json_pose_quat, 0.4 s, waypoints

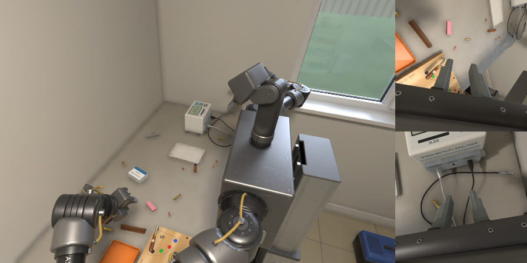R 229 -712 191, 52 -3 -85, -4 -100 1, 30. L 429 176 273, -7 -64 -77, -57 -60 56, 30. Base. Camera 98 553 939, 21 -77 -61, -96 -28 3
{"right": {"position": [0.229, -0.712, 0.191], "rotation": [0.009, 0.962, -0.020, 0.272], "gripper": 0.030}, "left": {"position": [0.429, 0.176, 0.273], "rotation": [0.335, 0.893, -0.293, 0.071], "gripper": 0.030}, "base": [0.000, 0.000, 0.000]}

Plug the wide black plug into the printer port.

{"right": {"position": [0.229, -0.713, 0.192], "rotation": [0.006, 0.962, -0.019, 0.272]}, "left": {"position": [0.430, 0.174, 0.274], "rotation": [0.334, 0.891, -0.299, 0.072]}}
